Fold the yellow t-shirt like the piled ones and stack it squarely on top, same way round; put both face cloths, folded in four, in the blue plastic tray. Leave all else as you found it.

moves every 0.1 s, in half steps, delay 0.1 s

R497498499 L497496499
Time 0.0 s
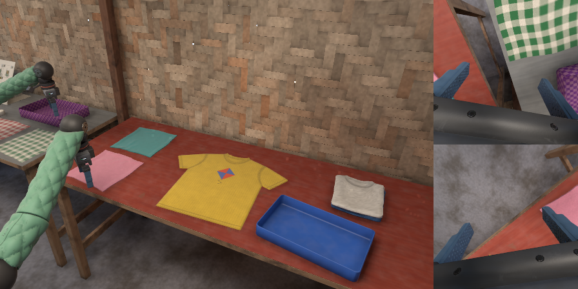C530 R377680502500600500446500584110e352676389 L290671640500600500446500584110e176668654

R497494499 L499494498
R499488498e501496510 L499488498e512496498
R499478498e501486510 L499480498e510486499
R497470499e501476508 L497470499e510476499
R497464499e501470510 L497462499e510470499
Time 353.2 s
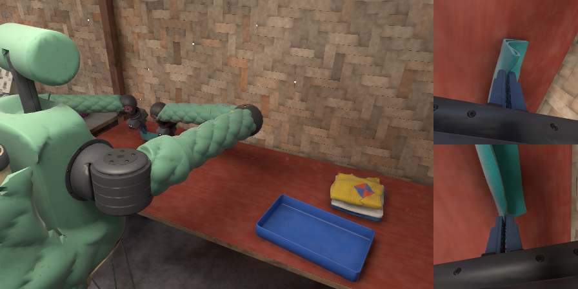C530 R445700613520589540545455578004e526622508 L406700635524590537544456578004e274636577

R486530473513500494500 L486528473514500491500
R486528473513500494500 L488530472512500492500
R486530471511500494500 L486530473511500494500
R486528473509500495500 L486528473509500497500
R488530472507500495500 L488528472509500495500
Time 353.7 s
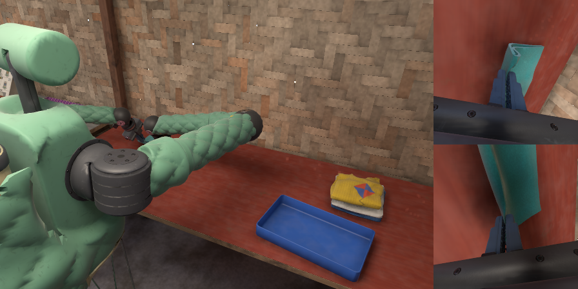C530 R441709607524584549542445572004e527627508 L402709629529584546541446573004e267639572

R490524476505500496500 L488524477
R492514482 L492514482
hold
hold
L499496498
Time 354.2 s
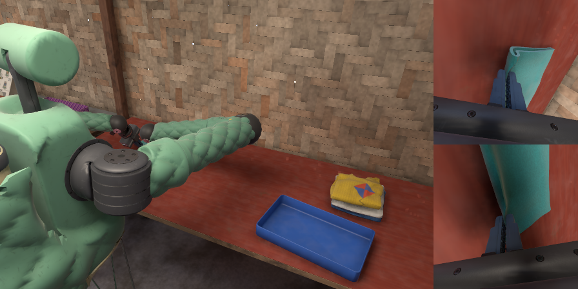C530 R439714603526582551541443571004e526631508 L400714625531582548540443572004e263642569

hold
hold
L501496497
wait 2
L502498499
hold
L501496497
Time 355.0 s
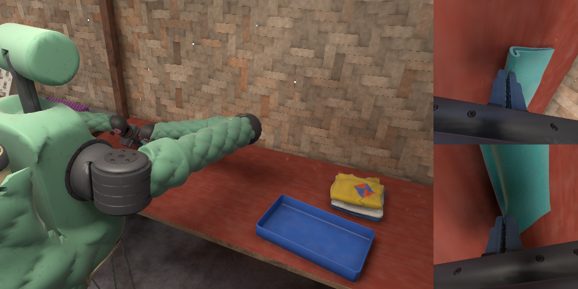C530 R439714603526582551541443571004e526631508 L400714625531582548540443572004e263642569

hold
R499496496500500500518 L501494496501500502518
R498494494 L499492496
R500492494 L498492494
R500490494 L498492494
R497488492 L500490494
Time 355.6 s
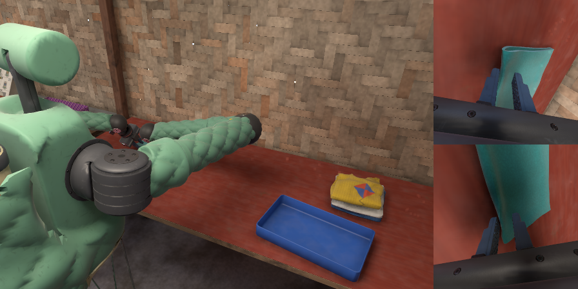C530 R439713602526582551541443571022e526630508 L400713624530582548540443572022e263641569

R497486491 L497486492
R497484491 L496482489
R495480487 L495478487
R494474483 L492474484
R492470482 L490470482
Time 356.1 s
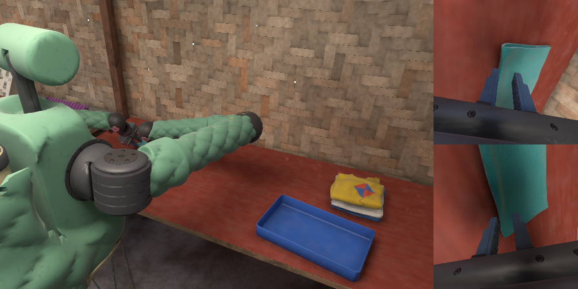C530 R438710600526582551541443571022e527629507 L399709622530582548540443572022e262640568

R493474486 L492474484
R497486491
hold
hold
L499498498
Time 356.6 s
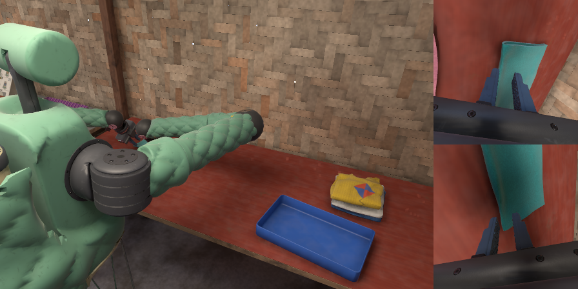C530 R437706598526582551541443571022e527627507 L398706620530582548540443572022e260638567

hold
hold
L499496496
hold
hold
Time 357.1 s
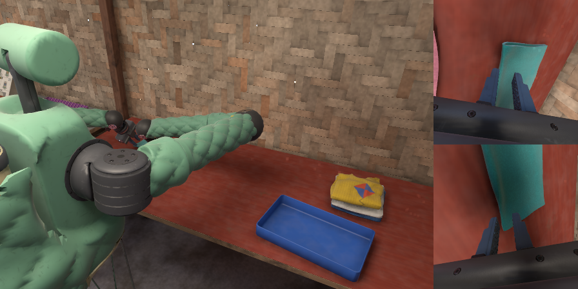C530 R437706598526582551541443571022e527627507 L397706620530582548540443572022e259638567

hold
R484486491495500504510 L485486488494500502510
R466476482489500506500 L468476480489500506500
R447464470484500510500 L447464470484498508500
R436458463481500511500 L438458462481500511500
R433456460479500512500e470490523 L433456460479500512500
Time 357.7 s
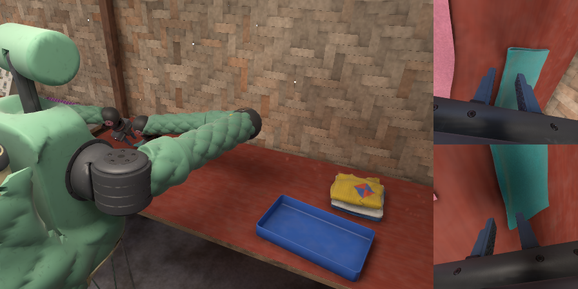C530 R430702595523586545543449575032e525626509 L391702617527586543542449576032e255634564

R433458460479500512508 L434458457479500512508e469466477
R431458458477500514500 L434458455477500514500e466466476
R432458458479500514500 L436458455479500514500e468470475
R431460454479500512500 L432458456479502512500
R433462453481500511500 L431460454479502512500
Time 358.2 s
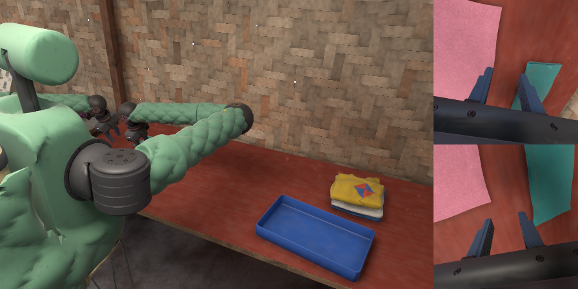C530 R412692584512595528548470583040e518623514 L373692606517595526546469583040e244625556

R430462452481500511500 L432462451479502512500
R432462450481502511500 L432462451479502512500
R432464450481502511500 L432462451479502514500
R434466449481500511500 L435464453481500513500
R447474457484500510500 L448472461484500510500
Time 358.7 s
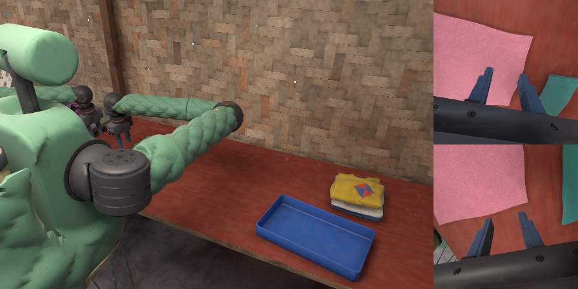C530 R394682572503599510550490586040e510624519 L355683594508599507550490586040e233618546

R464480470490500508500 L462480471487500506500
R484490484495500504500 L481488483
R495494493
hold
hold
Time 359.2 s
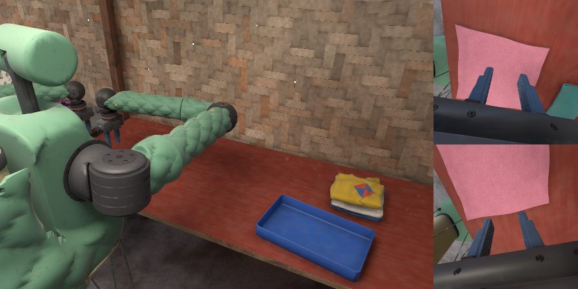C530 R385679566498600502550500586040e505626521 L346679588503600499550500587040e229616540

hold
hold
hold
L503496497
R501498497
hold
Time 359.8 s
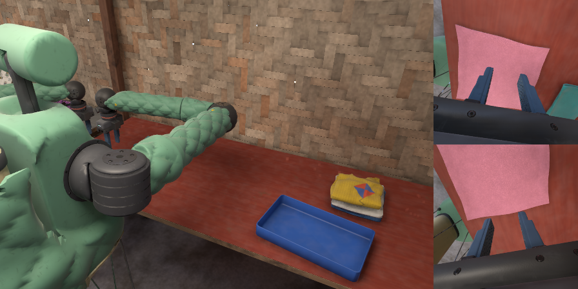C530 R385678566498600502550500586040e505626521 L347679588503600499550500587040e229616540

hold
hold
R504516492 L502516493
R506538487 L503538490
R511562483498500501500 L504560488500502500500
R511576483 L504574488
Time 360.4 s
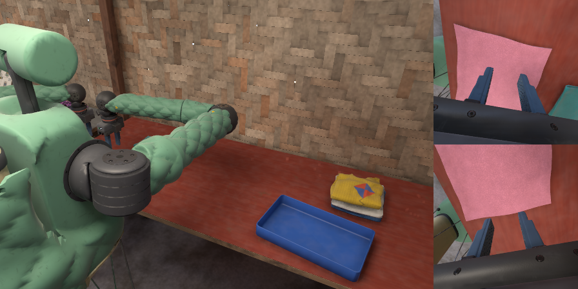C530 R386683565498600502550500586040e506628521 L347683587503600499550500587040e229616541

R509586484 L502584489
R508584487 L501582491
R505582490 L502582493
R502580495 L501578496
R499566498 L501564497e520516521
